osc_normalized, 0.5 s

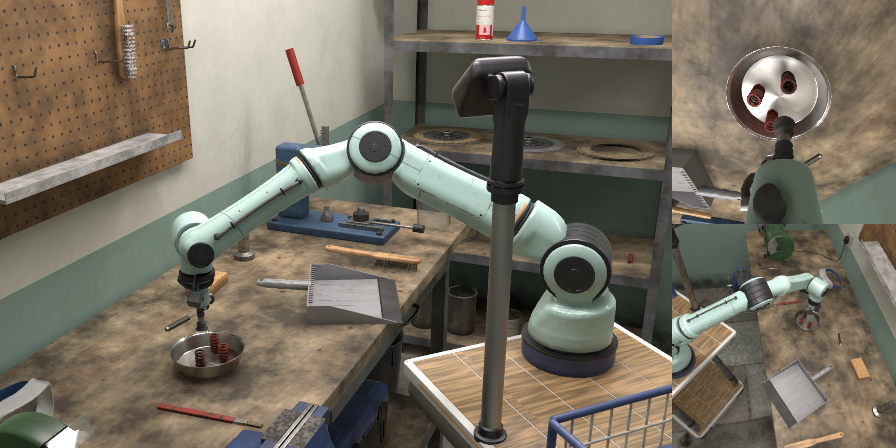R 605 563 88, -1 0 -100, 2 100 0, 40. Camera -756 797 789, 88 -34 -34, -37 -93 -2

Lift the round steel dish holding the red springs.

[0.029, 0.002, -0.345, -0.008, -0.003, 0.104, 1.00]
